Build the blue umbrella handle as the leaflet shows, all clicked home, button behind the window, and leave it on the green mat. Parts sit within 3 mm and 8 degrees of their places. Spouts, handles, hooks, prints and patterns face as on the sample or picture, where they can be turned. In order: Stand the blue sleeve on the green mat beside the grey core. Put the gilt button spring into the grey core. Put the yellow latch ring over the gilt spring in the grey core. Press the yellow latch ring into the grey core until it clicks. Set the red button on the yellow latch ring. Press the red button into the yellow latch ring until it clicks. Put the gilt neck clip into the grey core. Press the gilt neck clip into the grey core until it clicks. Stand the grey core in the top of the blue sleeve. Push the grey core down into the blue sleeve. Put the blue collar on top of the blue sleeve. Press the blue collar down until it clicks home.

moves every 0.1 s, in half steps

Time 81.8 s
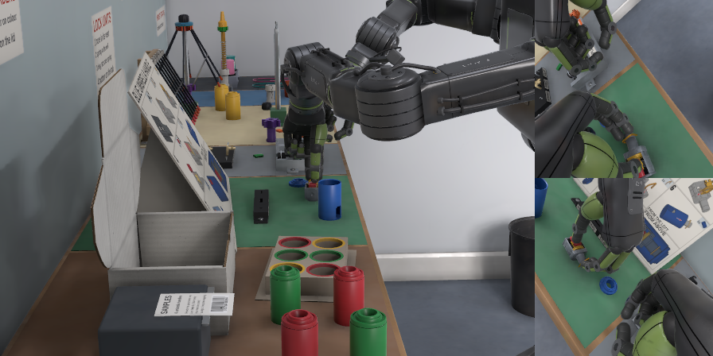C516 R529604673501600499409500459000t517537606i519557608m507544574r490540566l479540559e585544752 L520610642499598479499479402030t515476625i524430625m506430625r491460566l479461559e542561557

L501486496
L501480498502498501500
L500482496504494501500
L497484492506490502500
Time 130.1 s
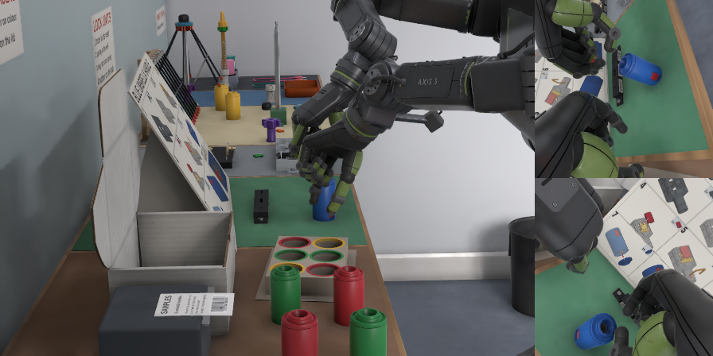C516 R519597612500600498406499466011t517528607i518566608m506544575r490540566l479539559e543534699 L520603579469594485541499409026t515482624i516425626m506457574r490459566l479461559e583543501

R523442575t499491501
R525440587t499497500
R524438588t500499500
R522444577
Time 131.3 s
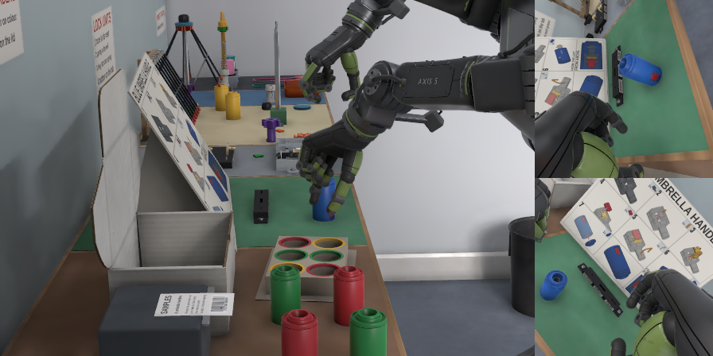C516 R526578639500600498406499466024t517519607i517574608m506544575r490540566l479539559e558524726 L520603579469594485541499409026t515482624i516425626m506457574r490459566l479461559e583543501

hold
hold
hold
hold
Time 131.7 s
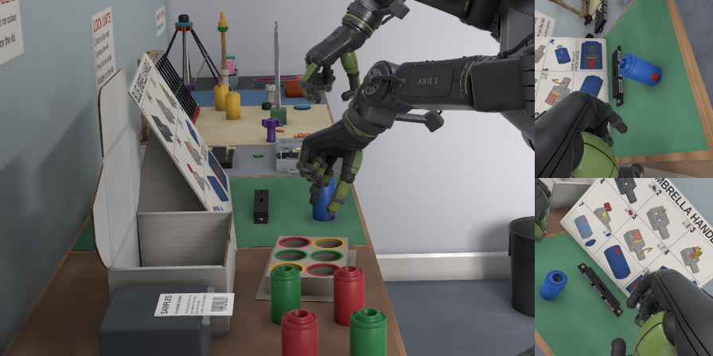C516 R526578639500600498406499466024t517519607i517574608m506544575r490540566l479539559e558524726 L520603579469594485541499409026t515482624i516425626m506457574r490459566l479461559e583543501

hold
hold
hold
hold
R501498503
hold
hold
hold
R502498501
done
